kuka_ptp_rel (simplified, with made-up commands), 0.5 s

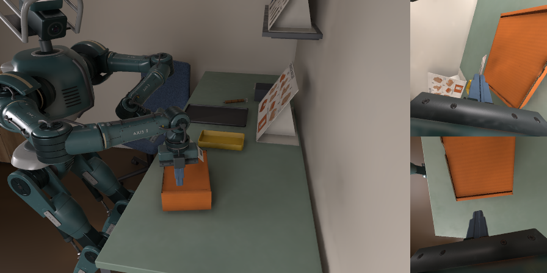R joints 91 37 -93 79 91 -88 -69, 546 -210 922, 0 0 -100, 93 36 0, 0. L joints 92 2 -101 101 40 -103 24, 498 -27 962, 79 22 -57, -55 -15 -82, 0. Torso joints 360. Base. Camera 777 -924 1506, -18 85 -50, 98 21 0

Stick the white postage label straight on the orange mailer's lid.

R: PTP_REL {A1 -1.13, A2 -6.13, A3 0.44, A4 -11.27, A5 -0.44, A6 0.29, A7 -2.54}
L: PTP_REL {A1 -1.58, A2 -4.63, A3 -0.45, A4 -6.81, A5 -0.88, A6 1.75, A7 -0.97}
L: GRIP(0.0)
SET_base({forward 0.0, left 0.3, turn_left 0.00})
